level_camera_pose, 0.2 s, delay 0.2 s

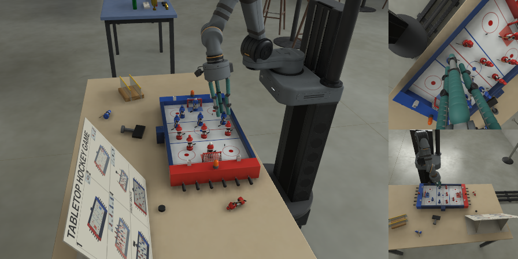R 122 645 1105, 18 96 -22, 11 -24 -96, 31. Base. Camera 739, 1 55 83, 100 -1 0
R531661526518596478511476404031 B500500500

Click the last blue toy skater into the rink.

R525651529517597484527480406075
